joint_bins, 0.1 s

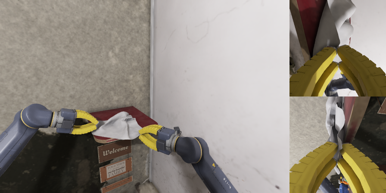R joints 44 22 -26 111 -142 56 74, 703 -50 1220, 67 74 -4, -2 -3 -100, 0. L joints 63 34 -30 88 -110 78 41, 744 162 1255, 44 -83 -34, 16 -30 94, 0. Camera 113 -9 1536, 97 -9 -24, -9 -100 0

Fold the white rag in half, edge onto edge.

128 128 128 128 128 128 128 0 128 128 128 128 128 128 128 0
